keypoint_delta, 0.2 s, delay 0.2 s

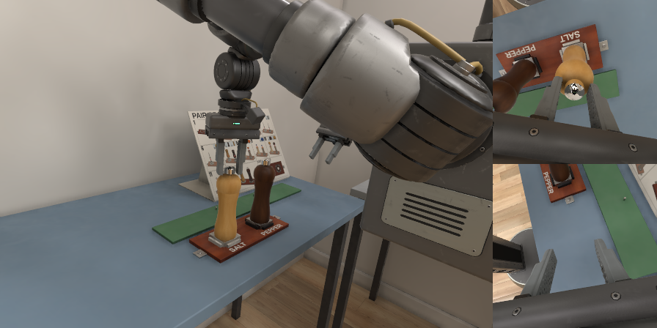R 258 230 929, -49 76 -43, -66 0 75, 52. L -20 204 646, 0 100 0, -94 0 -33, 34. Camera 392, 2 28 96, 100 -9 0

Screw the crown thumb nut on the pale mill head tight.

R500500500 L500500500532500514469500486
